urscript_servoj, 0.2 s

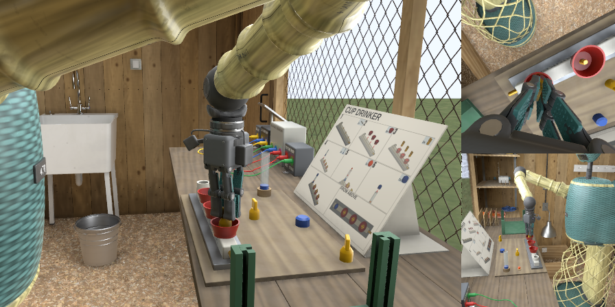R joints 112 20 70 124 101 69 142, 507 84 102, 0 0 -100, 69 73 0, 7. Torso joints 659. Base. Camera 368 -652 374, 19 96 -21, 98 -19 1
servoj([1.9469, 0.3466, 1.2231, 2.1671, 1.7602, 1.2038, 2.4785])
rq_move(239)
set_torso([0.659])
set_base([0.000, 0.000, 0.0000])

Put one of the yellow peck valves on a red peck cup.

servoj([1.9601, 0.3430, 1.2086, 2.1669, 1.7673, 1.1878, 2.7358])
rq_move(255)
